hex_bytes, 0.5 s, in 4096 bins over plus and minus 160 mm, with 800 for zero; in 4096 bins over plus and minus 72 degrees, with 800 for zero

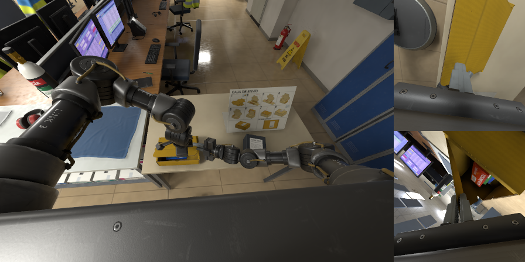R -13 664 331, -85 34 40, 5 82 -57, 6. L -64 590 274, -1 99 17, -8 -17 98, 0. Base. Head -4 57. Camera 812, 0 84 54, 100 0 0

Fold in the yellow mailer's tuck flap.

800800800800800800F3C8277588A78007F982AF7F800800800800800
